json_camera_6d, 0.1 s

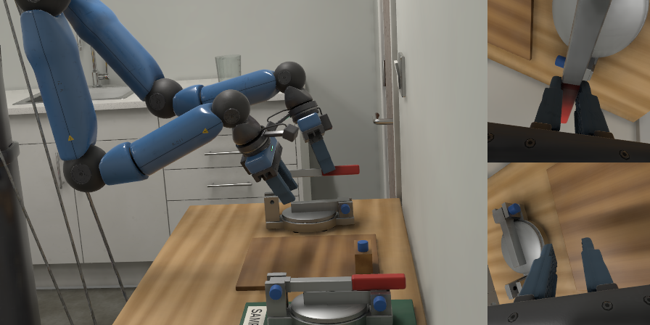R 92 60 1689, 53 74 42, -16 57 -81, 32. L 191 11 1854, 38 92 -6, 8 4 100, 20. Base. Camera 584, -7 -97 -23
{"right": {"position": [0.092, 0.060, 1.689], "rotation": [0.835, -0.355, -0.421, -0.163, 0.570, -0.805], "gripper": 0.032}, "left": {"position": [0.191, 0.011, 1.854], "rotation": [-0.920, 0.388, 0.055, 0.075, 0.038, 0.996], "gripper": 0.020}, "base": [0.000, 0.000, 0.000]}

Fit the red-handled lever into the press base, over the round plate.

{"right": {"position": [0.071, 0.060, 1.725], "rotation": [0.820, -0.441, -0.364, -0.155, 0.442, -0.884], "gripper": 0.032}, "left": {"position": [0.195, 0.015, 1.849], "rotation": [-0.915, 0.391, 0.099, 0.058, -0.117, 0.991], "gripper": 0.000}, "base": [0.000, 0.000, 0.001]}
